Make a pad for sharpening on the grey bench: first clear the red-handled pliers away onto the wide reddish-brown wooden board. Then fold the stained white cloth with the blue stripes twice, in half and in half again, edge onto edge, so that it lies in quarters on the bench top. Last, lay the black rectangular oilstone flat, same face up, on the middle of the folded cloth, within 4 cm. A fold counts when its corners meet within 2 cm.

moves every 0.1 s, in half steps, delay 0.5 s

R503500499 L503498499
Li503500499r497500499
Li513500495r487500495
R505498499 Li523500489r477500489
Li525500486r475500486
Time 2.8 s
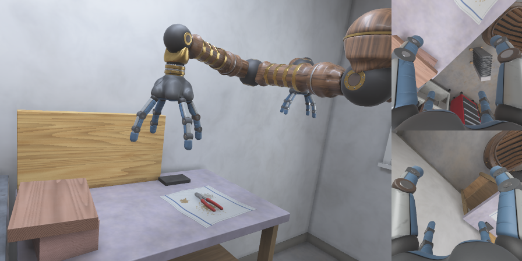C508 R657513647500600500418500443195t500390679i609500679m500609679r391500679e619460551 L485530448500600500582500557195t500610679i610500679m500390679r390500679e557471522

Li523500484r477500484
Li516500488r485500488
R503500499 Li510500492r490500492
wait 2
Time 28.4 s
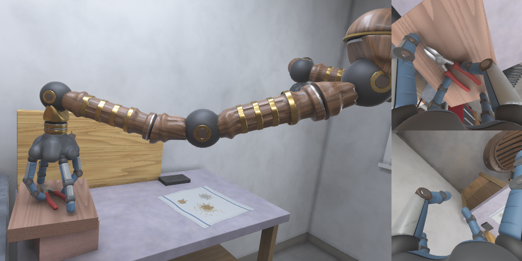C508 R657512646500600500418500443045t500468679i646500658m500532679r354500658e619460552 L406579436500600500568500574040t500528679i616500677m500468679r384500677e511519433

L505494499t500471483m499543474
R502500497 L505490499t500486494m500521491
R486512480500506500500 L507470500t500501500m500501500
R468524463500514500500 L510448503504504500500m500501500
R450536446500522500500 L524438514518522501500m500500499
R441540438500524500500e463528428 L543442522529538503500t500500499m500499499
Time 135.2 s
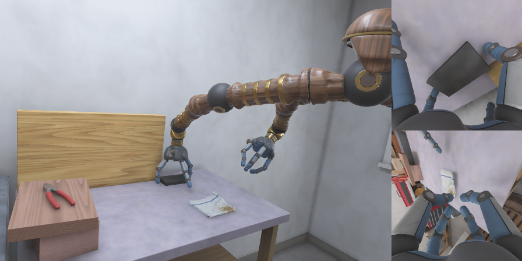C508 R575579558443568455582549471030t500475679i525500679m500525679r475500679e602483498 L486611581501600501418502443163t500592679i647500657m500409679r354500657e528498493

hold
L505494496
hold
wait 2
Lt500493500m500504500
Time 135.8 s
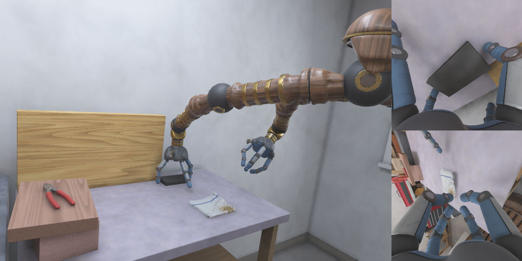C508 R575579558443568455582549471030t500475679i525500679m500525679r475500679e602483498 L486612581501600501418502443164t500592679i646500657m500408679r354500657e528498493

L505498499t500488500m500510500
Lt500488500m500511500
L505496499m500510500
Lt500505500m500503500r501500501
Lt500492501i497500503m500521500r505500504
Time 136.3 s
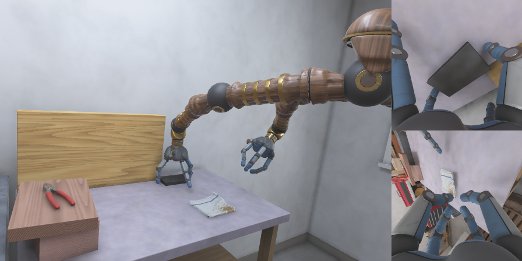C508 R575579558443568455582549471030t500475679i525500679m500525679r475500679e602483498 L486611580501600501418502443164t500592679i646500657m500408679r354500657e527498493

Lt500477499i493500506m500540496r507500506
Lt500468497i491500508m500550492r508500506
Li492500507r508500506
Lt500464495i492500506m500552489r508500506
Li492500506r508500505
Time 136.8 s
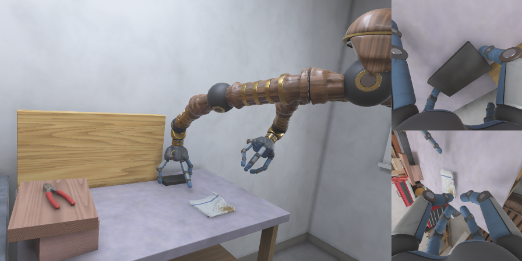C508 R575579558443568455582549471030t500475679i525500679m500525679r475500679e602483498 L487611581501600501418502443147t500582679i646500657m500415679r354500657e527498493

Lt500465495i494500504m500551490r508500505
Lt500468496m500549491r508500505
Lt500470496i499500500m500546492r508500505
Lt500471497m500544493r508500505
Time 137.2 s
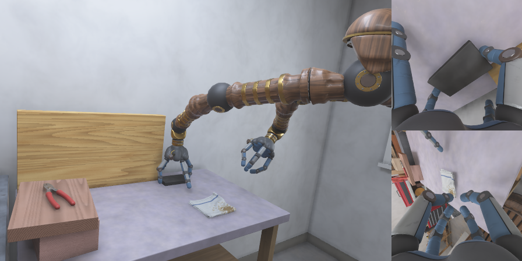C508 R575579558443568455582549471030t500475679i525500679m500525679r475500679e602483498 L487611581501600501418502443143t500582680i639500664m500419679r362500664e528498493

Lt500472497m500542493r509500504
L506484494t500473498i505500497m500541494r508500504
L510464490t500474497
L514444483500502500500m501540494
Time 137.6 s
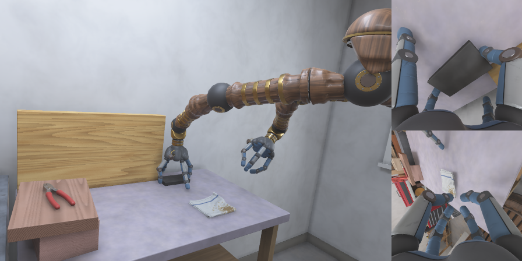C508 R575579558443568455582549471030t500475679i525500679m500525679r475500679e602483498 L486611580501600501418502443143t500581679i629500671m500419679r371500669e527498493

L522436474500510500500
L534444457500522500500t500468496m501548491
L547458439501538498500t500465495m500551489
L554472427499548497500t500464495m500552489
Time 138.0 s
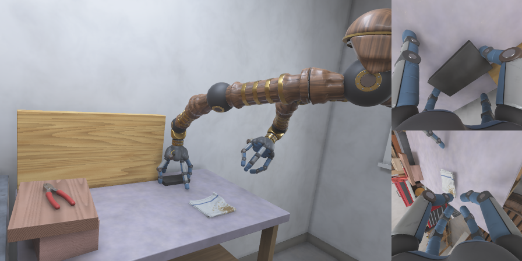C508 R575579558443568454582549471030t500475679i525500679m500525679r475500679e602483498 L487611580501600501418502443143t500582679i624500674m499419679r382500675e527497492

L556478424498554499500
L556484426498560499500
L556488426499568497500m499552489
L559492426499572497500t500465495m499550490
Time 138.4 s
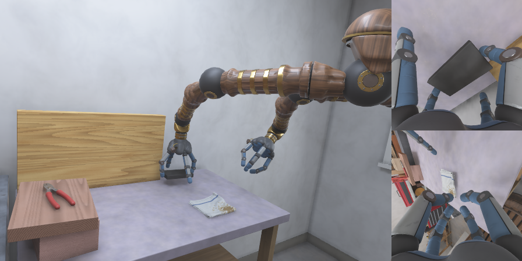C508 R575579558443568454582549471030t500475679i525500679m500525679r475500679e602483498 L491600574501600501413501451143t500582679i629500671m500419679r384500677e518484482

L558494423498574499500t500468496m499547491
L559496421498574499500t500470497m500543493
L558496423498572499500t500472497m500540494
L552500430498564499500t500474498m500538495
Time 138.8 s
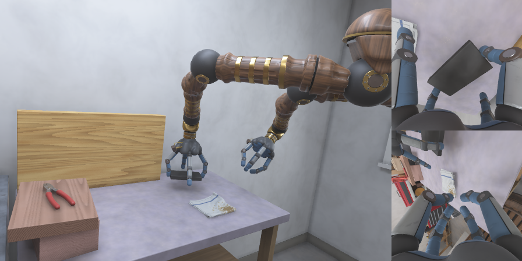C508 R575579558443568454582549471030t500475679i525500679m500525679r475500679e602483498 L502596557501600501400501490143t500582679i629500671m500420679r384500677e510473466

L544504444498550499500t500475498m500537495
L535508455499534497500
L532514461499520497500
L528518463498512499500t500474498m500538495
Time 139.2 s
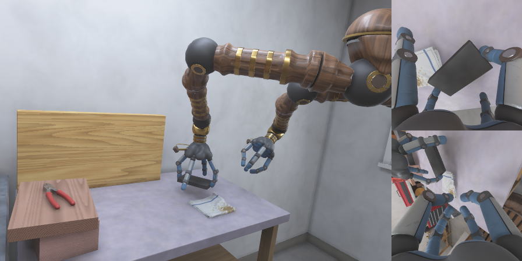C508 R575579558443568454582549471030t500475679i525500679m500525679r475500679e602483498 L514596540501600500411501546143t500582679i629500671m499419679r384500677e506467454

L525516468498508499500t500473497m500539494
L519508479500506500500t500472497m500541494
L511502488t500471497m500542493
L506498494
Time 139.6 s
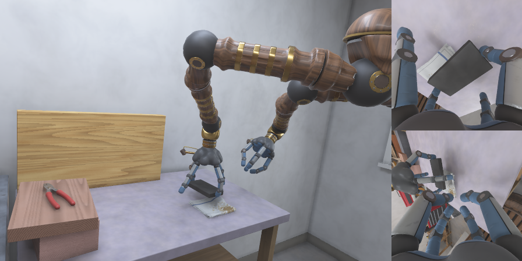C508 R575579558443568454582549471030t500475679i525500679m500525679r475500679e602483498 L523598527501600499437501577143t500582679i629500671m499419679r384500677e505464446

hold
hold
hold
hold
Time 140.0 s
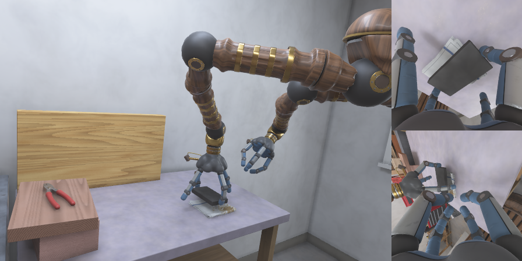C508 R575579558443568455582549471030t500475679i525500679m500525679r475500679e602483498 L528603520501600499443502582143t500582679i629500671m500419679r384500677e504466443

hold
L502494501
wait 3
L503502499
L503512499
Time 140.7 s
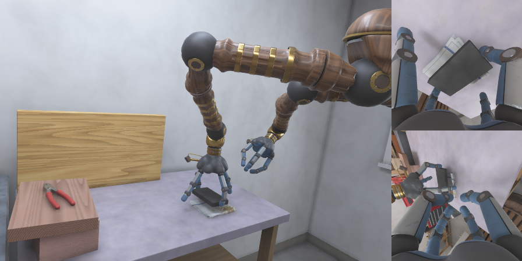C508 R575579558443568455582549471030t500475679i525500679m500525679r475500679e602483498 L528603519501600499443502582143t500582679i629500671m500419679r384500677e504466443

L504516500
L504514500
L504510500
L504508500
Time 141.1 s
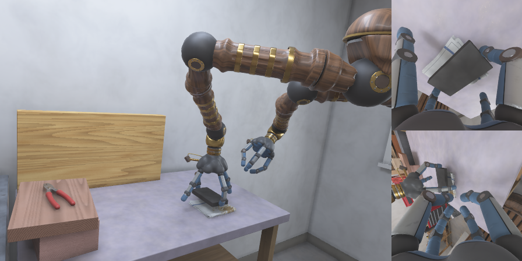C508 R575579558443568455582549471030t500475679i525500679m500525679r475500679e602483498 L528603520501600499443502582143t500582679i629500671m500419679r384500677e504466443

L504506500
L503502499
L503500499
L503502499m500541494
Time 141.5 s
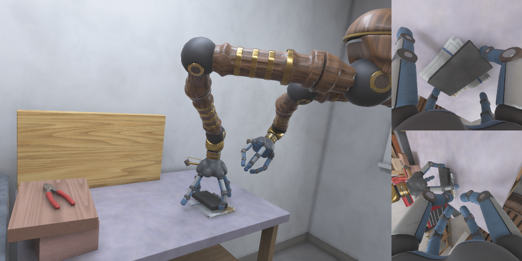C508 R575579558443568455582549471030t500475679i525500679m500525679r475500679e602483498 L528608520502600499443502582143t500582679i629500671m500419679r384500677e504469444

Lt500480499i504500497m500530497r492500496
Lt500496500i510500493m500508500r483500491
Lt500507500m500492500r478500487
Lt500508500i516500487m500490500r480500487
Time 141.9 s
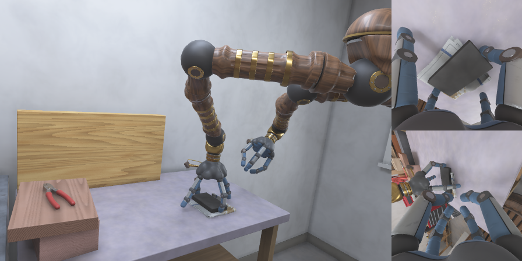C508 R575579558443568455582549471030t500475679i525500679m500525679r475500679e602483498 L528610520501600499443502582143t500582679i629500671m500419679r384500677e504471445

Lt500508499m501490499r485500489
Lt500504499r491500492
Lt500501500
Lt500499500m500499500r497500497
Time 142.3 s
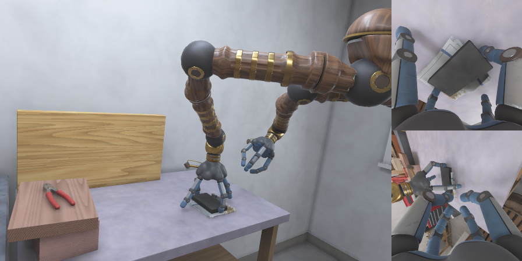C508 R575579558443568455582549471030t500475679i525500679m500525679r475500679e602483498 L528611520501600499443502582145t500583679i632500669m500419679r373500672e504472445

Lm500501500r497500497
L505494499t500501500m500499500r497500497
L504474500t500503500r497500497
L500450500r497500497
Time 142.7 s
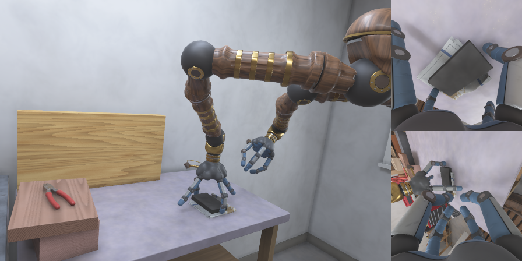C508 R575579558443568455582549471030t500475679i525500679m500525679r475500679e602483498 L528610520501600499443502582162t500591678i644500660m500409679r357500660e504472445

L494436499r497500497
L488432497
L466434494r493500494
L447438492
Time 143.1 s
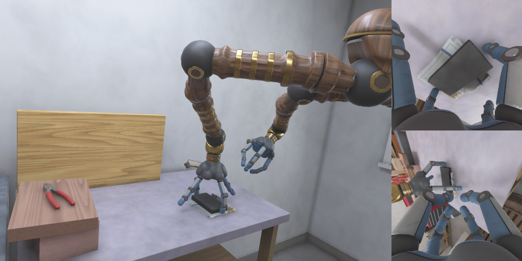C508 R575579558443568455582549471030t500475679i525500679m500525679r475500679e602483498 L528610520501600499443502582161t500590679i644500659m500409679r359500662e504472445

L436442491r493500494
L436444491
L449456492
L466468494
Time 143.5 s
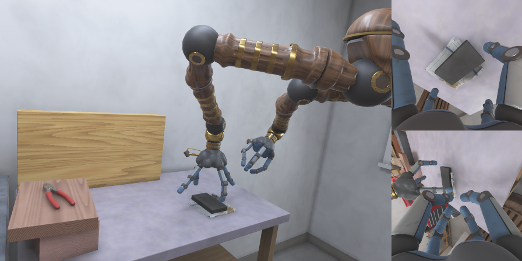C508 R575579558443568454582549471030t500475679i525500679m500525679r475500679e602483498 L526596520501600499443502582165t500593679i644500659m500408679r361500664e504462442

L483482497
L494492499
hold
hold
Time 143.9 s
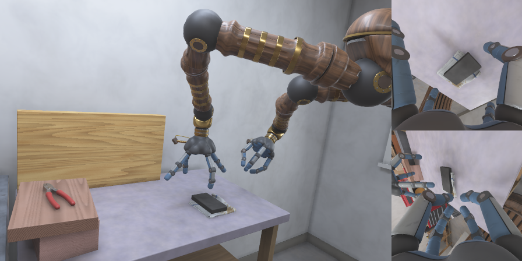C508 R575579558443568454582549471030t500475679i525500679m500525679r475500679e602483498 L513585518502600499443502582165t500593679i644500659m500408679r354500658e505454434

hold
hold
hold
hold
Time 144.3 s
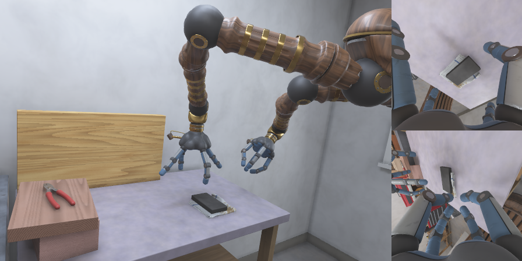C508 R575579558443568455582549471030t500475679i525500679m500525679r475500679e602483498 L507580518502600499443502582165t500593679i644500659m500408679r354500658e505452431

hold
hold
hold
hold
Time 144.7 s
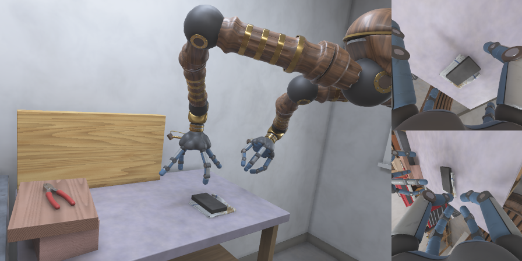C508 R575579558443568455582549471030t500475679i525500679m500525679r475500679e602483498 L507581518501600499443502582165t500593679i644500659m500408679r354500658e505452431

hold
hold
hold
hold
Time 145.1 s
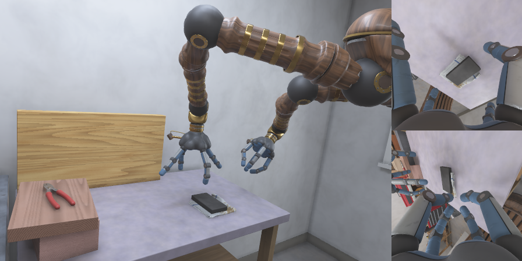C508 R575579558443568455582549471030t500475679i525500679m500525679r475500679e602483498 L507581518501600499443502582165t500593679i644500659m500408679r354500658e505452431

done
